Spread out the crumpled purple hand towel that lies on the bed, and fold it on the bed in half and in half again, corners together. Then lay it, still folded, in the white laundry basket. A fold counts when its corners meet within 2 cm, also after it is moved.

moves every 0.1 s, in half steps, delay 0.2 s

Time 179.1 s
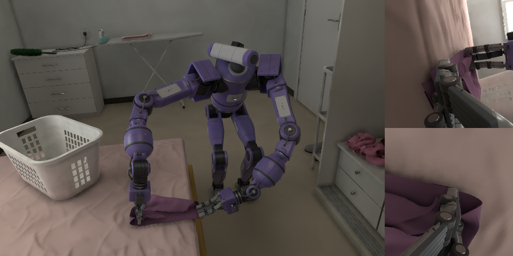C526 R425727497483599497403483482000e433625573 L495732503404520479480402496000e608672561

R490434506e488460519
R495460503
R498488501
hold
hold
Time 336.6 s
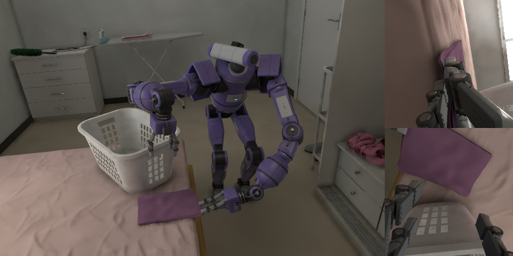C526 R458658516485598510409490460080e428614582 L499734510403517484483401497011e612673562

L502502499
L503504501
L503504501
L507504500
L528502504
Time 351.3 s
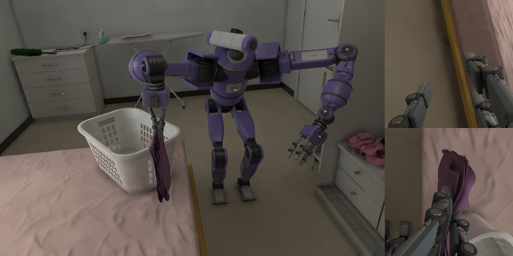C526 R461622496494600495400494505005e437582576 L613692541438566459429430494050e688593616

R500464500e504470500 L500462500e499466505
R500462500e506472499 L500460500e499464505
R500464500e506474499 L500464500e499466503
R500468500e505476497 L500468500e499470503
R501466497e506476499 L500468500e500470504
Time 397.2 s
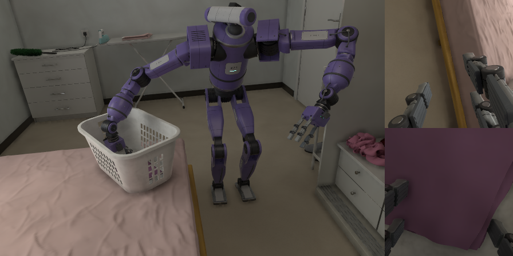C526 R380730613508599507425511435110e419615657 L613670542438566459429430494050e687574620

hold
R503496501
R503492501
R501490502
R500490500
R501492502
R504492502
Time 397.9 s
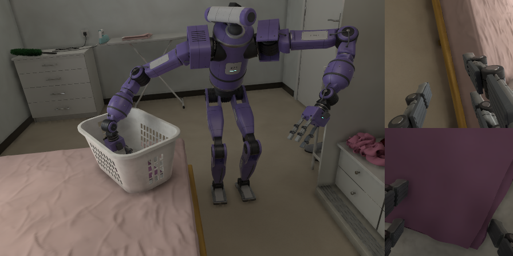C526 R381728614508599507425511435110e418613659 L613670542438566459429430494050e687574620

R504492502
R501492502
R501496502
hold
hold
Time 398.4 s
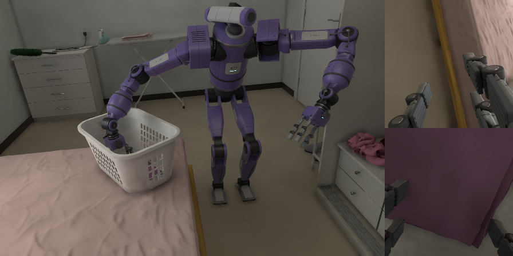C526 R381726614508599507425511435110e418611660 L613670542438566459429430494050e687574620

hold
R499504498
R498510497
R496512498
R496510498
R492508498
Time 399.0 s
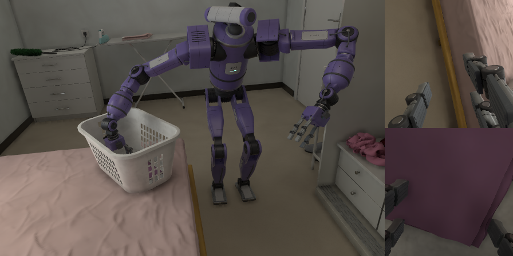C526 R381728614508599507425511435110e418613659 L613670542438566459429430494050e687574620

R487504498
R484502496
R481500495
R480500498
R483500498
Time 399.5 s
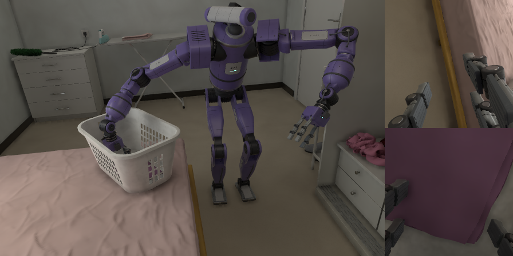C526 R377729613508599507425511435110e419616656 L613670542438566459429430494050e687574620

R490500499
hold
hold
R503474501
R505448501
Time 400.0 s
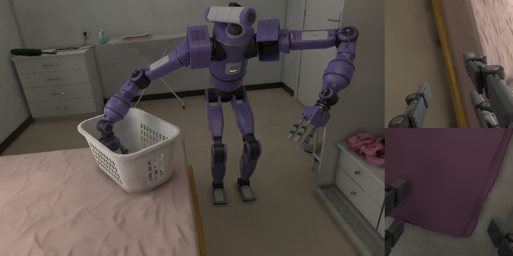C526 R375729612508599507425511435110e419617654 L613670542438566459429430494050e687574620

R510434501
R513432502
R518424499497504499500
R525414495497506502500e485408530
R529408495498506504500e488402528
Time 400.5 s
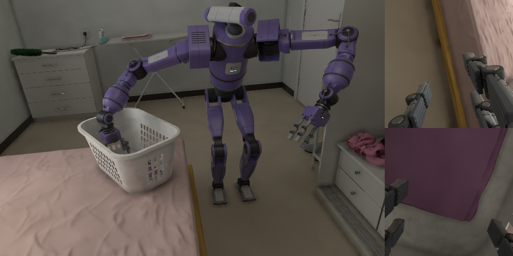C526 R378712613507600506424510436110e415600663 L613670541438566459429430494050e687574620

R529406495498504504500e496414533 Le500502500
R529406497497504502500e503424537
R527404496497506502500
R529406495497506502500
R529406495496506505500
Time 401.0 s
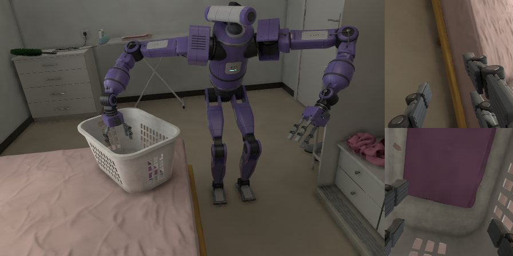C526 R386686611503600503420505440110e414576672 L613670542438566459429430494050e687574620

R530406496498508504500
R530406496498508501500e519478544
R532406495499510498500e520506551
R533406497499514498500e518508543
R535408496500514500500e515512538
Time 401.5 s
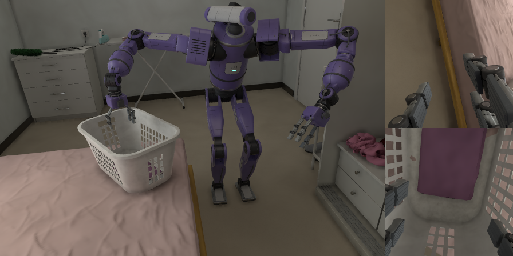C526 R395660610500600501416501445110e419567684 L613670542438566459429430494050e687574620

R536408498500514500500e512512528
R535408496502514499500e508502518
R533416497501512497500e505512513
R520448498501508497500e501520506
R505482501
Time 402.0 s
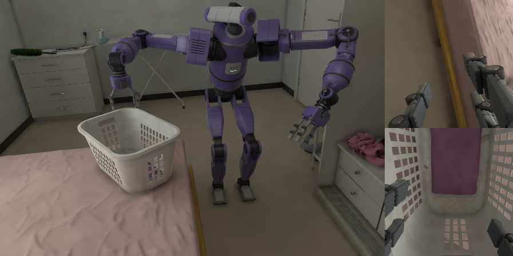C526 R404635609500600501410500456110e422568691 L613670542438566459429430494050e687574620

R498500501
hold
hold
hold
hold
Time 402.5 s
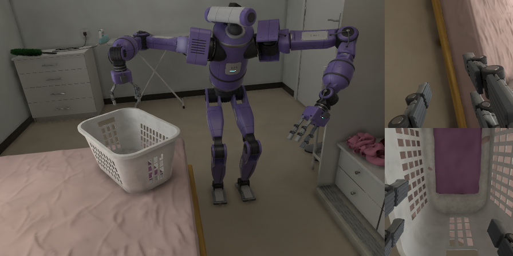C526 R405633609501600501409501458110e422570691 L613670542438566459429430494050e687574620

hold
hold
hold
hold
hold
